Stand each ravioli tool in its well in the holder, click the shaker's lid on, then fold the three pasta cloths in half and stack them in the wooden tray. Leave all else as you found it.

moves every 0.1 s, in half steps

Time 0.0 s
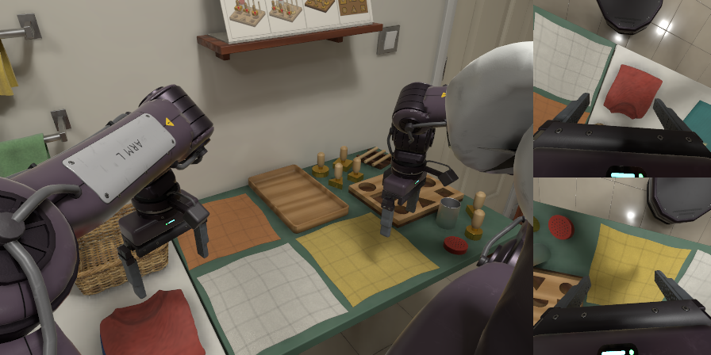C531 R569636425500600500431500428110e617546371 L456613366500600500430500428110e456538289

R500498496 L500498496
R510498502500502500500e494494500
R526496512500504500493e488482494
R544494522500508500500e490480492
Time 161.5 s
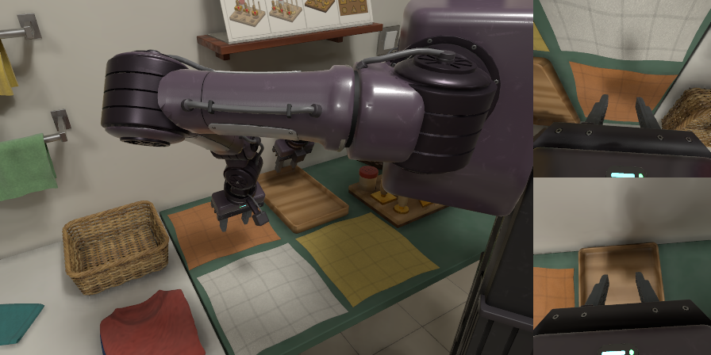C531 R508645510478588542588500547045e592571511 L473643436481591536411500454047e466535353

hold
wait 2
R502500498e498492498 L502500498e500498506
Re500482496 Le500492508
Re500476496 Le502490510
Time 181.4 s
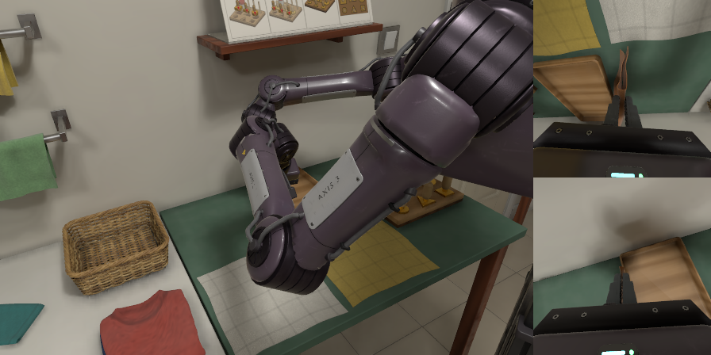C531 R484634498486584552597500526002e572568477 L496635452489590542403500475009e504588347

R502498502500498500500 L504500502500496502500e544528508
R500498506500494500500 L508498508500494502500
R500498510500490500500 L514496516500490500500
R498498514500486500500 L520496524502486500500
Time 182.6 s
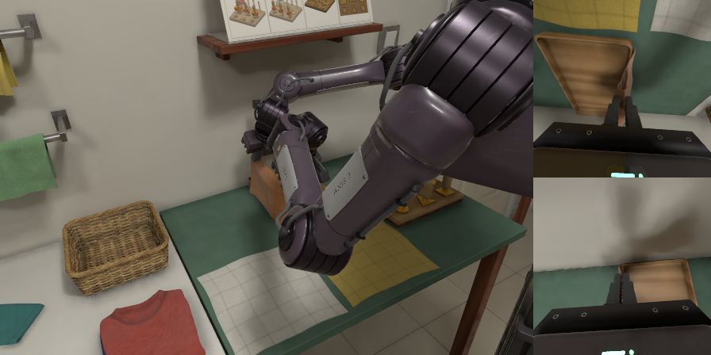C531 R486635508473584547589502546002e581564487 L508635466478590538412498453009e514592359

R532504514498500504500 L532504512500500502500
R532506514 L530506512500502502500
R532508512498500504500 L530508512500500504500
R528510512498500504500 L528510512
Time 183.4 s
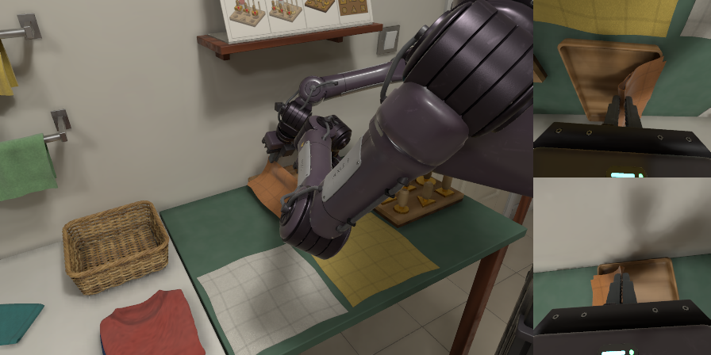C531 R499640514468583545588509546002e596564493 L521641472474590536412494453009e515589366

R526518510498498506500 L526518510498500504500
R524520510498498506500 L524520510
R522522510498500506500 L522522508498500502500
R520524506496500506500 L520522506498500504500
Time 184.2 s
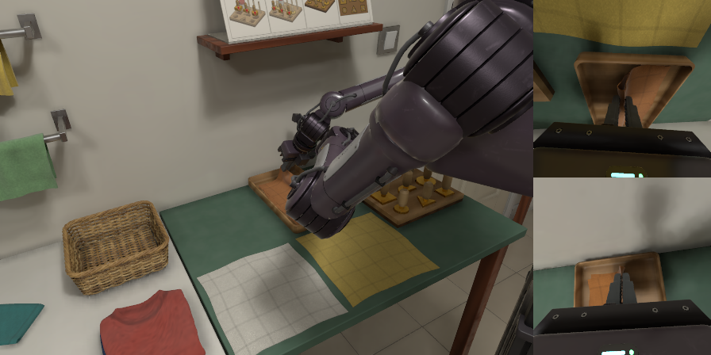C531 R508652519461583541587518546002e608565495 L530652477470589534412488454009e518587375

R514528506 L514528504498502502500
R514528506500500502500 L514528504498500502500
R512524502500500504500 L514524502
R510516502 L510518500
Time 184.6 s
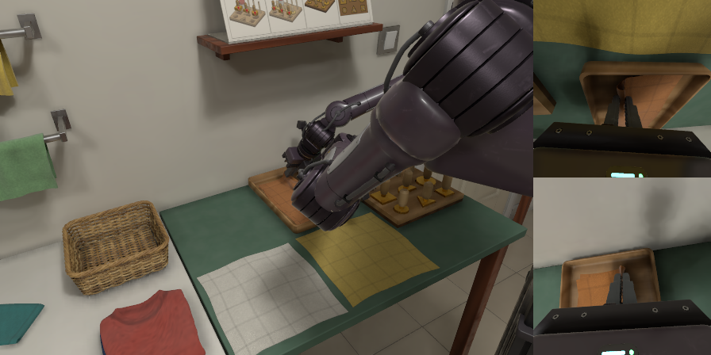C531 R510657520460582540587520545002e609566495 L532657479469589533412486454009e520586379

R506508500 L506510500500500502500
L502502498
hold
hold
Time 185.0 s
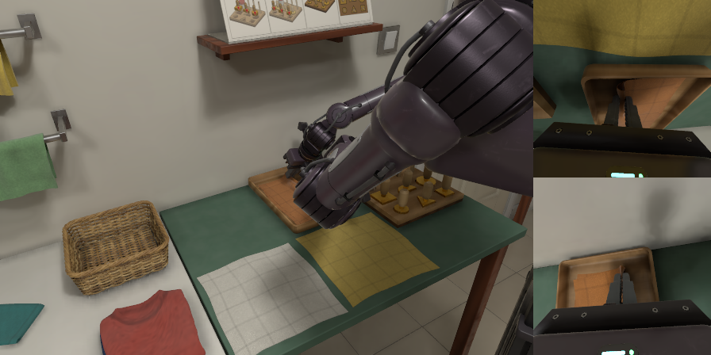C531 R511659521459582541587521545002e610566494 L533659479468589533412486454009e521585379

R502498498
hold
R502498498500500500531 L500498498500500500524
hold
hold
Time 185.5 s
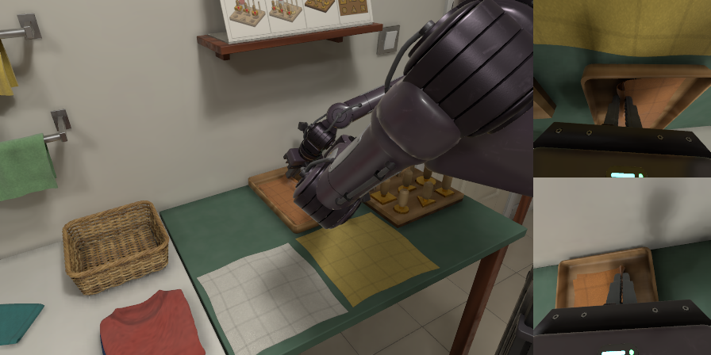C531 R511659521459582540587521545006e610566495 L533659479468589533412485454009e521585380

hold
hold
hold
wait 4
R498498496 L500498496
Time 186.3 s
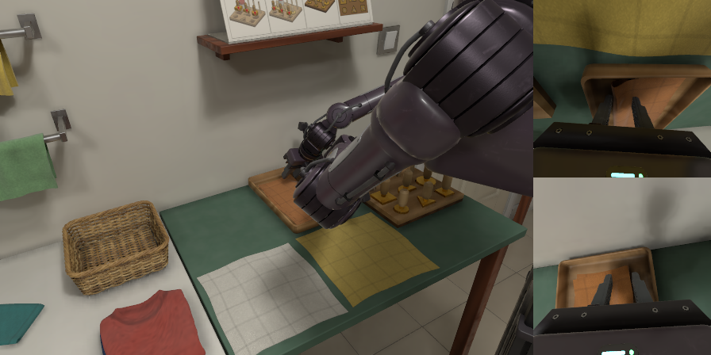C531 R511659521459582540587521545033e610566495 L533659479468589533412486454033e521585380

hold
hold
hold
R504486498 L502488498
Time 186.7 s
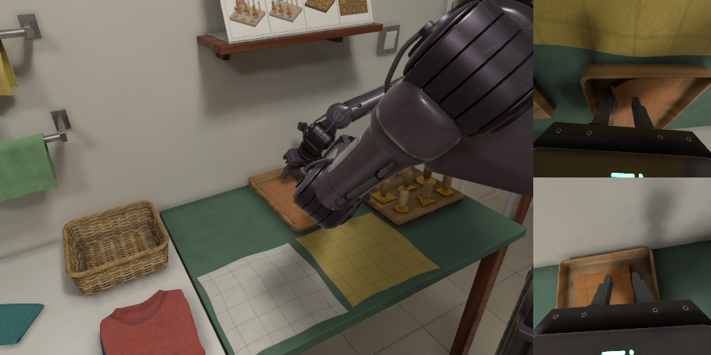C531 R511659521459582540587521545033e609566494 L533659479468589533412486454033e521585379

R508474500500500500503 L506474498502500498503e496496502
R506460498500500498500 L508460494502500496500e492500496
R502450490500500496507 L502452490502500496506
R496450482502500494500 L496454482502500494500
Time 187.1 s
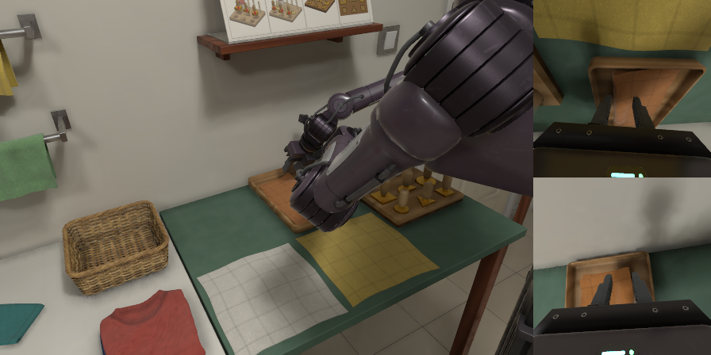C531 R512651520461583540587519545039e612564496 L534651478470589534412488454040e519586377

R490456474504500494500 L492458474502500494500
R486464464504500492500 L486466464502500496500
R482470456504500492504 L482472456502500496505
R482472454504500494500 L480474454502500496500
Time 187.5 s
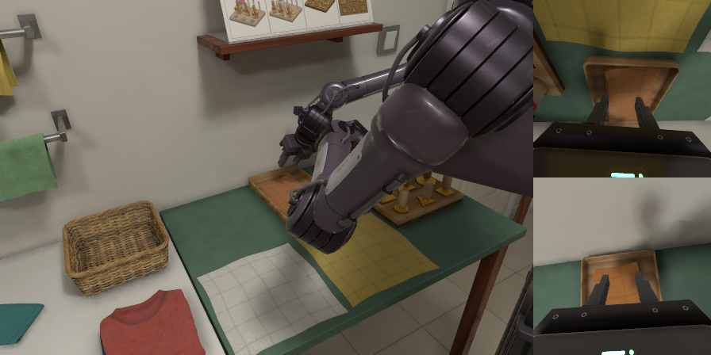C531 R509643513465583543588513546044e609564496 L531643471474590536411493454044e517590368

R482474456504500494500 L482476456502498498500
R486480464502500494500 L488480464502498498500
R490486472502500496500 L490486474502500498500
R496492486 L494492486
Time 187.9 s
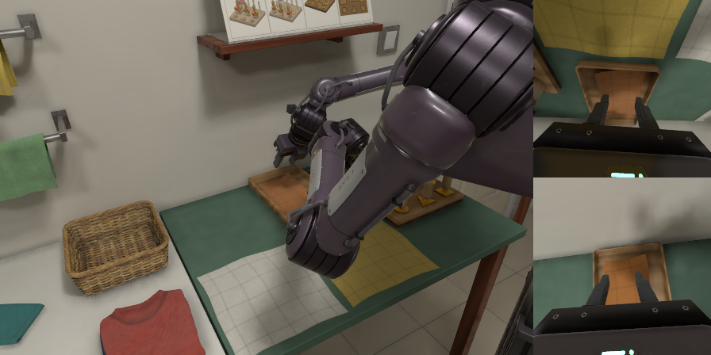C531 R506639505468584545588509546044e603565494 L528639463476590537412495453044e517593359

hold
R502498498
hold
R500498494 L500498494
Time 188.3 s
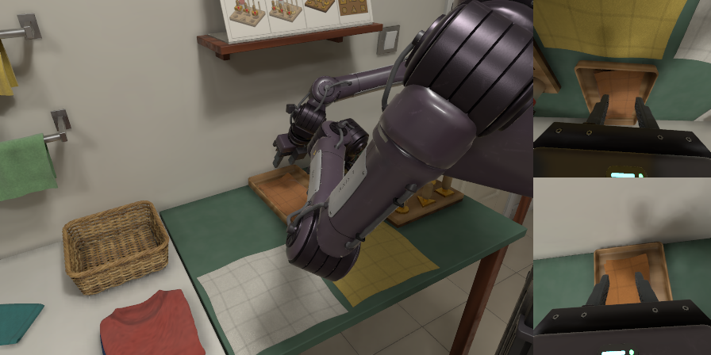C531 R506638505468584545588509546044e603566494 L528639463476590537412495453044e517593359

R494498478500500498500 L494498480
R488500458 L486500460
R480500436502500498500 L480500436500500498500
R475498420502500496500 L475500420
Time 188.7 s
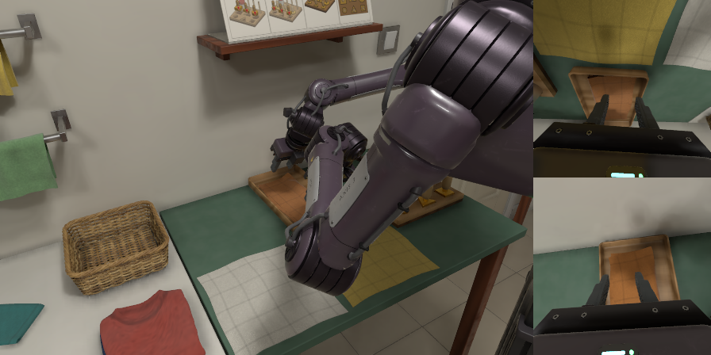C531 R503639497469584545588508546044e599568492 L525639455476590537412496454044e516595350

R473498414502500496500 L473502414502500498500e489500420
R473500414502500496500 L473502416e487494420
R473502416502500496500 L473502416500500498500e491490420
R473500416502500498500 L475502416
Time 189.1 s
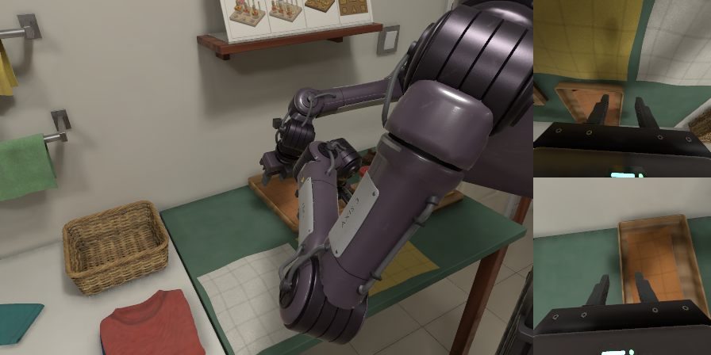C531 R497639478471584546588505546044e588575482 L519639436478590538411498454044e513594331

R475500414502500496500 L475502416500500498500
R475500414502500496500 L475502416
R475500414502500498500 L473502416
R475500416502500498500 L473502416500500498500
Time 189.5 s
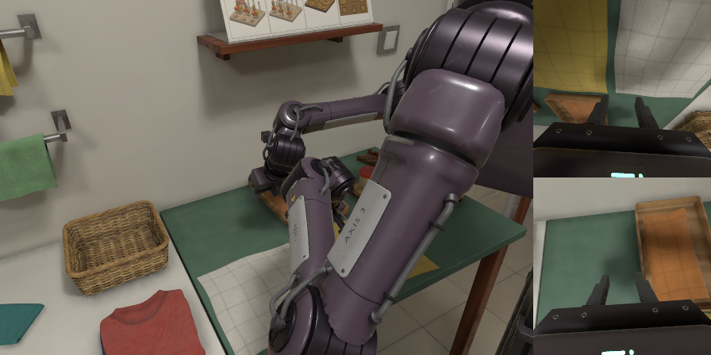C531 R491640460474584547589502546044e578581468 L513640418479590538411499454044e510586312

R477504416502500496500 L475506418e473432418
R479510418 L479512418
R481518420502502500500 L479518420
R483524422 L481526420502502500500
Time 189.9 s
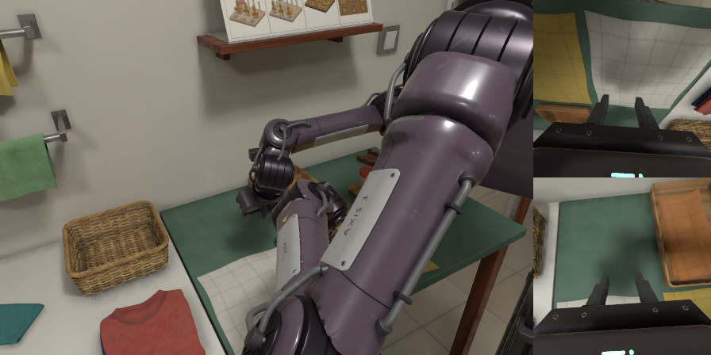C531 R485642441476584549589499546044e568581455 L507642399480590538411499454044e505569294

R487528424 L483532422
R486532428498502500500 L483534426500502500500
R488530446 L486532444
R492526466 L492526464
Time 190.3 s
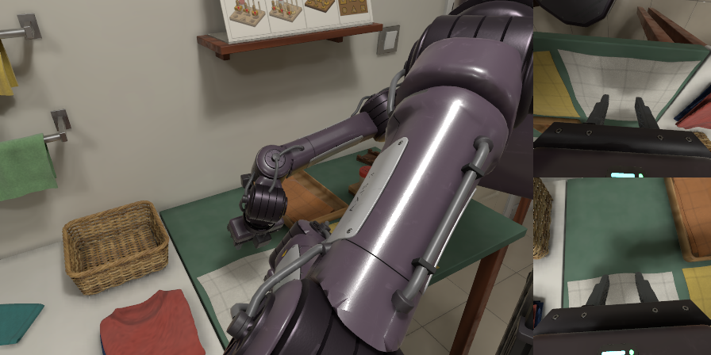C531 R482649427477584549590499544044e561579445 L503649385480590539411500455044e504555285

R500516484 L498516484
hold
R504498500
hold
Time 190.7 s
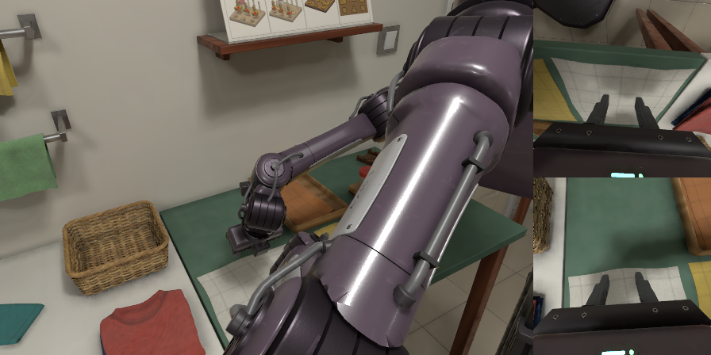C531 R481652424477584549590499545044e560578443 L502652382480590539411500455044e505554285

hold
hold
R504498502 L504498502
hold
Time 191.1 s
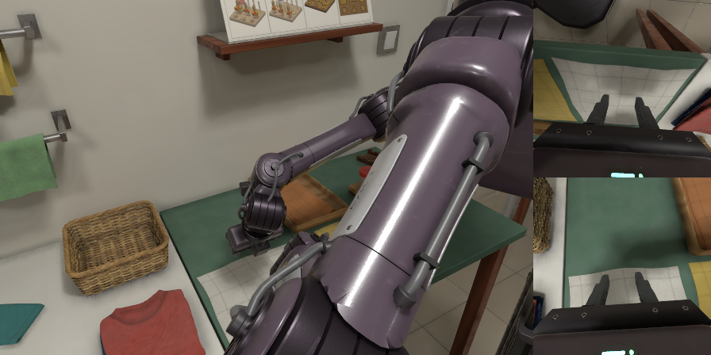C531 R481652424477584549589499545044e560578443 L502652382480590539411500455044e505554285

hold
R504498502
L504500500
hold
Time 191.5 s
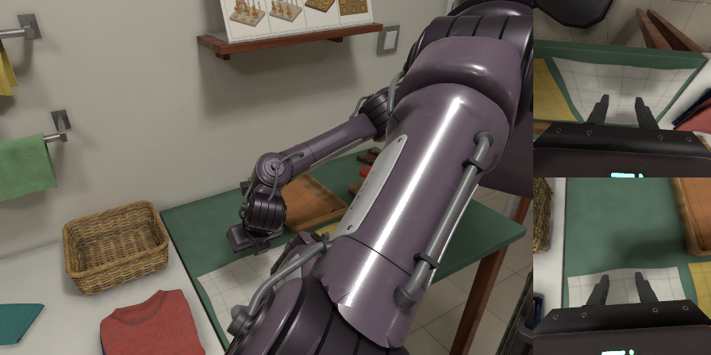C531 R481652424477584549589499545044e560578443 L503652382480590539411500455044e505555285

R502502500 L502504500
R502516500e496514498 L502516500e498518502
R502530500e496532500 L502530500e498532500
R504534500e498538500 L502534500e498536500
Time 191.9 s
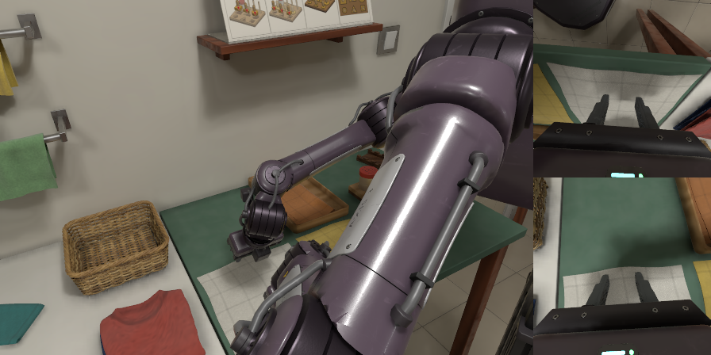C531 R481656424476584548589499545044e560582443 L503656382480590539411500455044e505558285

R502524500e498526500 L502526500e498528500
hold
R504500500
hold
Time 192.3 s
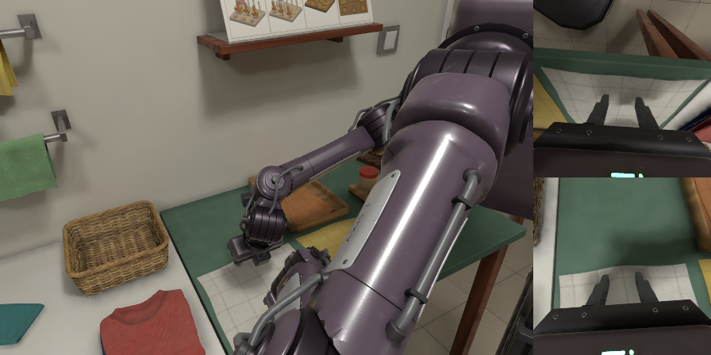C531 R481659424477584548589499545044e560585443 L502659382480590539411500455044e504562285

hold
hold
L502502500
R502506502 L502508500
R504510502 L504516500
